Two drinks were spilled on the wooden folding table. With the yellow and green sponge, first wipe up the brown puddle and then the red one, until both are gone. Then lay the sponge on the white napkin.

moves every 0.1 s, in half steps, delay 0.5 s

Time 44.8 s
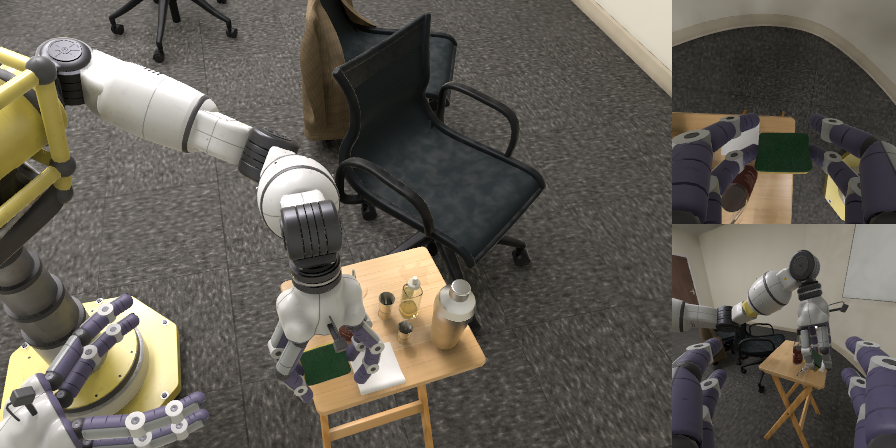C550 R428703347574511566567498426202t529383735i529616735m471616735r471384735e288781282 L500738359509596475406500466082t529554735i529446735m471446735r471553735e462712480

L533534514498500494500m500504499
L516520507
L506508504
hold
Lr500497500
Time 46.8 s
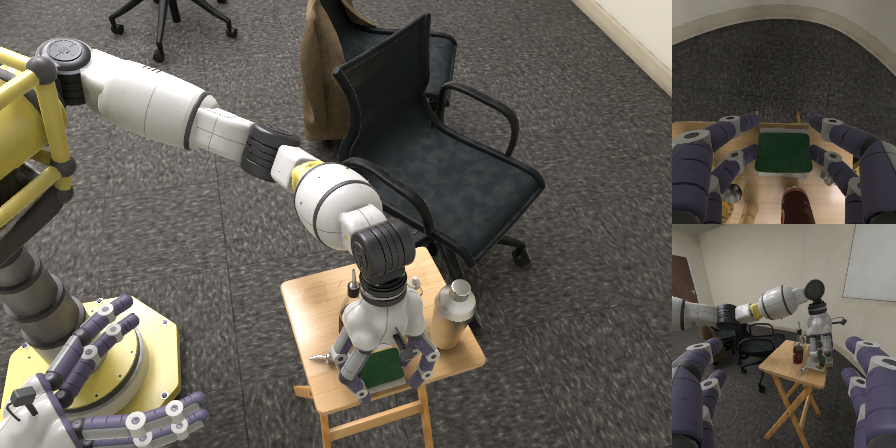C550 R428703347574511566567498426202t529383735i529616735m471616735r471384735e288781282 L528757365508597476405500468082t529554735i529446735m471447735r471554735e464709481

hold
Lt500511500i500488500m500491500r500509500
Lm500488499r500512500
Lt500509500m500488499r500512500
Li500497500m500494500r500506500
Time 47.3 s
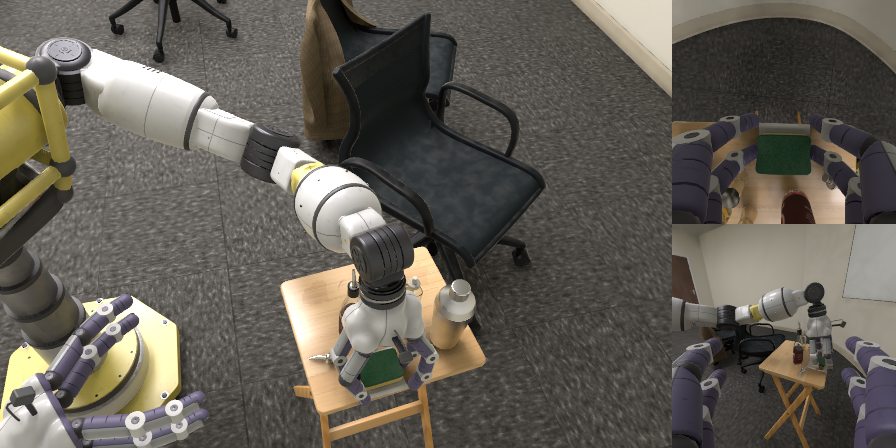C550 R428703347574511566567498426202t529383735i529616735m471616735r471384735e288781282 L528759365508597476405500468082t529554735i529446735m471447735r471553734e463711482

Lm500499500r500502500
hold
L500490500m500501500
L500474500
L500452500
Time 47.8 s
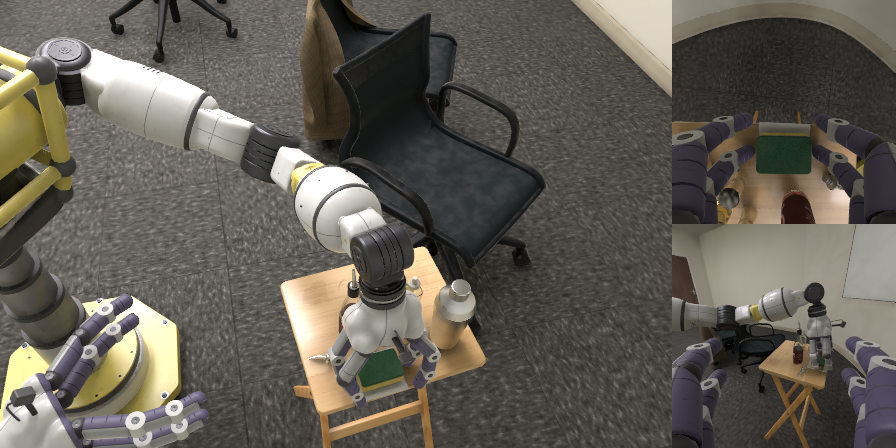C550 R428703347574511566567498426202t529383735i529616735m471616735r471384735e288781282 L528759365508597476405500468103t529564735i529436735m471436734r471564734e463711482

L498436500498500498500
L492422500492500498500
L486408503486500497500e509490530
L481402513480500495500e512504549
L475404527476500493500e512518574
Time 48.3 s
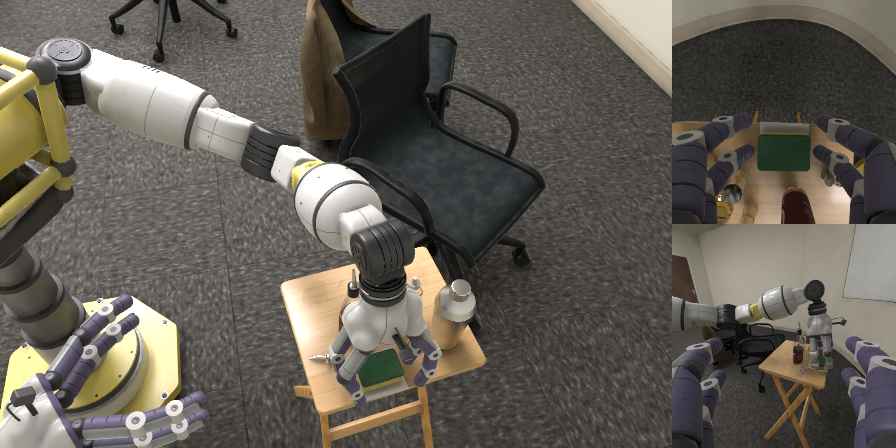C550 R428703347574511566567498426202t529383735i529616735m471616735r471384735e288781282 L528755365508597476405500468104t529565735i529435735m471435734r471566734e464709482

L470408538472500491500e510528586
L468412542472502493500e506530584
L472434535478502497500
L479452527484502499500
L487470515490502501500
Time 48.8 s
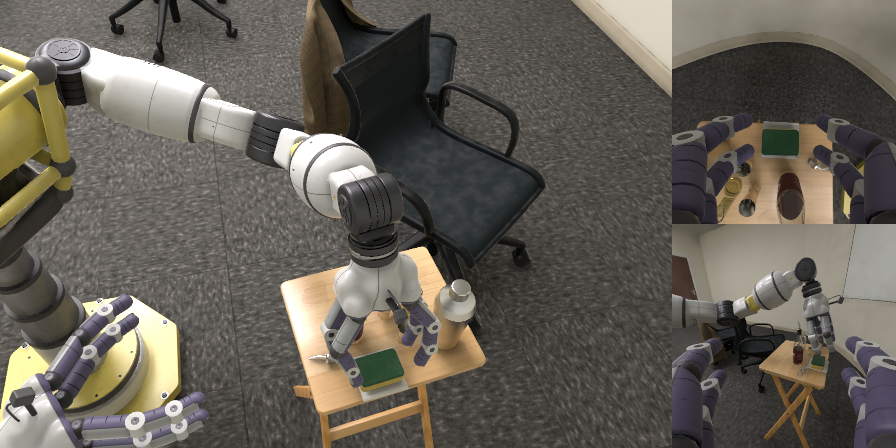C550 R428703347574511566567498426202t529383735i529616735m471616735r471384735e288781282 L525732366513593465405501468104t529565735i529435735m471435734r471566734e466705488

L496488506
hold
hold
hold
hold
